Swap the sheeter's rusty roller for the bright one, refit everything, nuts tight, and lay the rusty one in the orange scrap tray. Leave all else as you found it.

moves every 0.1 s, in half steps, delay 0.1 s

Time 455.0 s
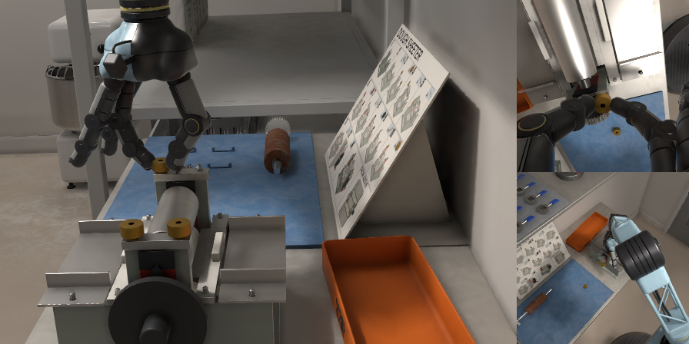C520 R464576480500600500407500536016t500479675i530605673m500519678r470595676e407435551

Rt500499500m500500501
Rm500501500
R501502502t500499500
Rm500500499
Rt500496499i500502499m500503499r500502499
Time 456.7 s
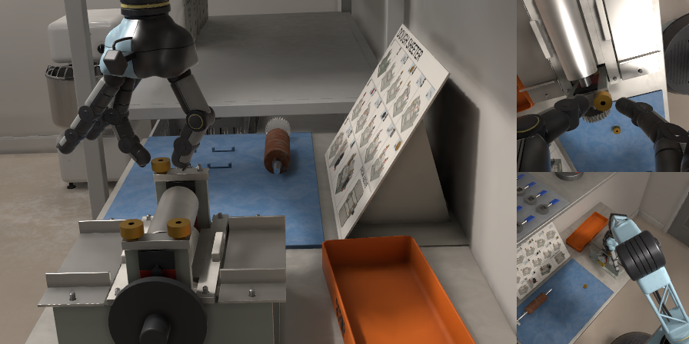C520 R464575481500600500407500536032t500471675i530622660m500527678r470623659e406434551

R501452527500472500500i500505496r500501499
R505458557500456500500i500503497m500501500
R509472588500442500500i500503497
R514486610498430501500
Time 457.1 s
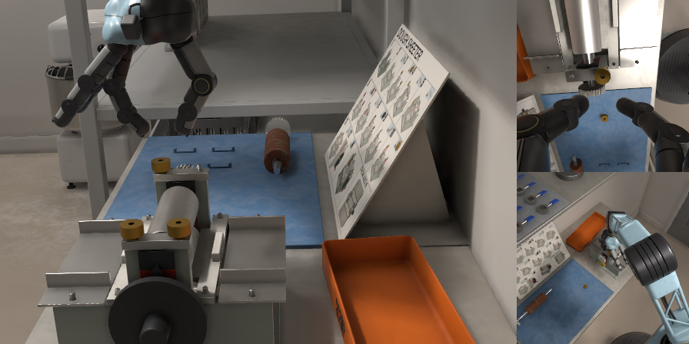C520 R464566489500600500401500512034t500470676i530624658m500528678r470625656e399429553

R514498620498422501500
R514514622500420500500
R512534614500422500500
R510560599500422500500
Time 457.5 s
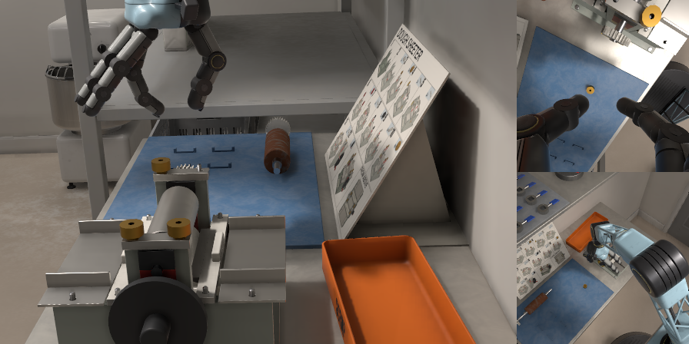C520 R467567514500600499410500457034t500470676i530625657m500528678r470625656e391424559

R508588581501422502500
R505606555503422500500e552532476
R503614533502424499500e561540464
R501608514502432499500
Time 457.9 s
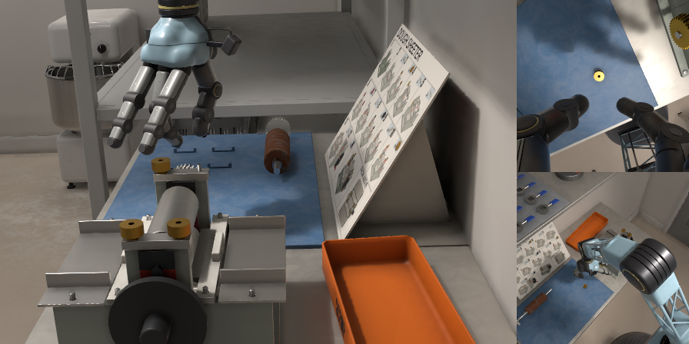C520 R469586529499600499448499414034t500470676i530625657m500528678r470625657e397428559

R501596507502440499500
R501578502502452496500
R499560498500464497500
R497542497502478499500
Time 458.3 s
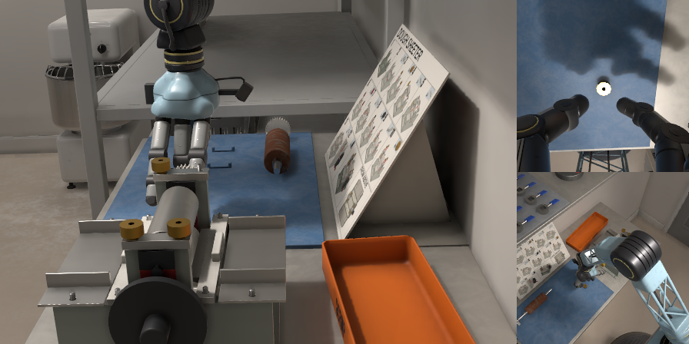C520 R469605531500600500488500401034t500470676i530625657m500528678r470625657e409437552

R502526499502490499500
R500512497
hold
R500500500500500500500
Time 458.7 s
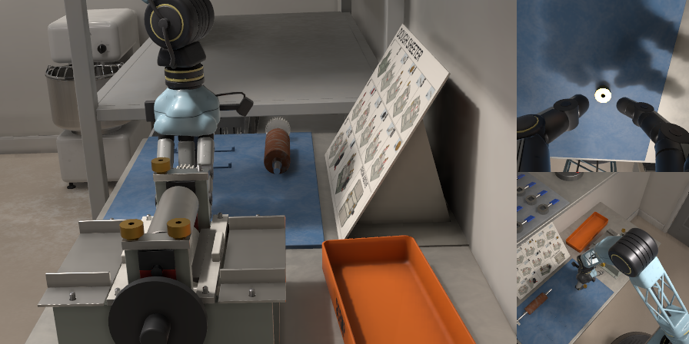C520 R469610531500600500495500400034t500470676i530625657m500528678r470625657e413440549

hold
R499504498
R499512498
R499522498
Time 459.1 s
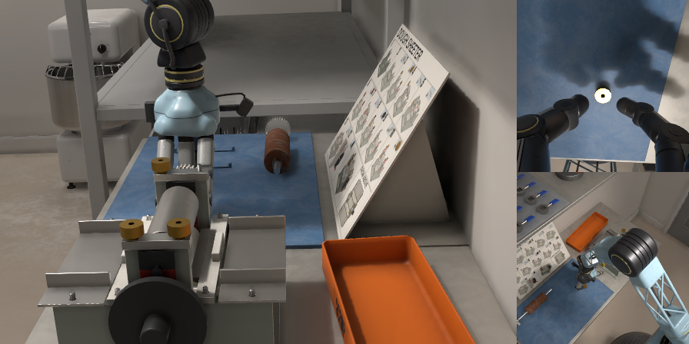C520 R469610531500600500496500400034t500470676i530625657m500528678r470625657e413441549

R499530498
R497532500
R500522500
R500512500
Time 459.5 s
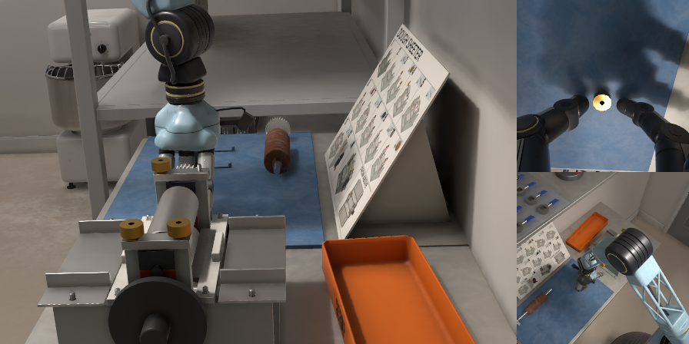C520 R468616530500600500495500400034t500470676i530625657m500528678r470625657e417444548

hold
R500502500
Rm500499500
Rt500504500m500496500
hold
Rm500496500
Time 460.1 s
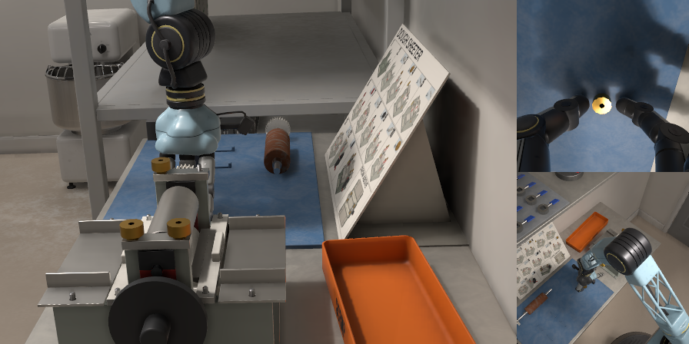C520 R469617530500600500495500400032t500471675i530625657m500526678r470625657e418445547

Rt500504500m500496500
Rt500504500m500496500
Rt500504500m500496500
Rt500504500m500496500
